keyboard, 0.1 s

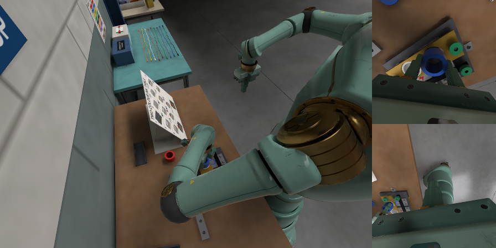R 233 573 692, 0 100 0, 91 0 42, 0. L 14 741 397, 0 100 0, 48 -1 88, 50. Base. Camera 806, -7 76 65, 100 10 0

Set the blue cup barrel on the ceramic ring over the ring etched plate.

L> f2 x10
